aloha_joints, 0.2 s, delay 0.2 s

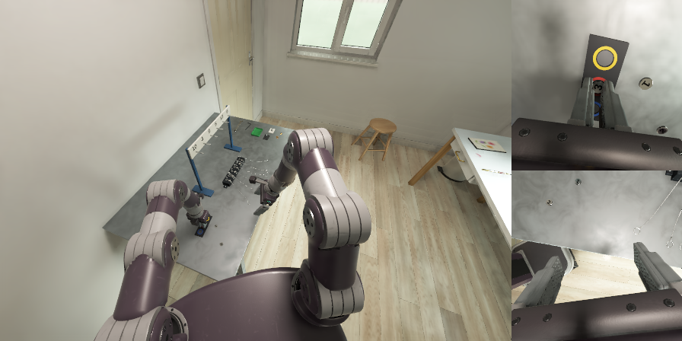R joints 7 30 39 91 66 27 37, 459 -142 1026, 17 40 -90, 96 -27 6, 94. L joints -6 89 -8 77 1 22 156, 514 139 841, 0 -1 -100, -48 -87 1, 13. Torso joints 886. Camera 18 -20 1760, 64 -16 -75, -25 -97 0
[-0.105, 1.559, -0.146, 1.338, 0.026, 0.390, 2.718, 0.14, 0.116, 0.518, 0.686, 1.596, 1.146, 0.476, 0.644, 1.00, 0.886]

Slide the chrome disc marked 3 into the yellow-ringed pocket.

[-0.109, 1.543, -0.138, 1.361, 0.005, 0.372, 2.740, 0.14, 0.116, 0.513, 0.688, 1.599, 1.147, 0.476, 0.643, 1.00, 0.885]
